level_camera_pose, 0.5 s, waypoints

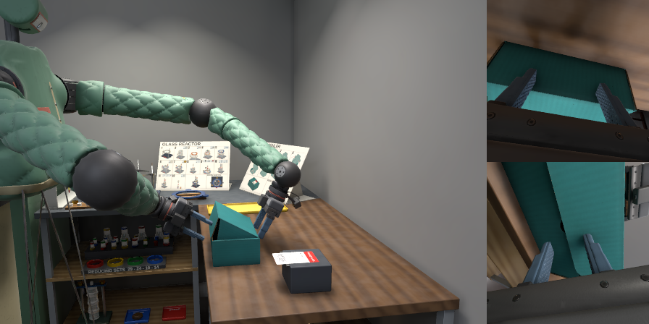R -132 412 1238, 86 50 10, 50 -87 5, 45. L 44 429 1277, -47 88 -5, 11 0 -99, 89. Base. Camera 503, 0 15 99, 100 2 0
R467603559586550510550413505045 L511607569453588495511500401089 B500500500

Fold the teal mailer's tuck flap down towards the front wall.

R470601560586550510550413505045
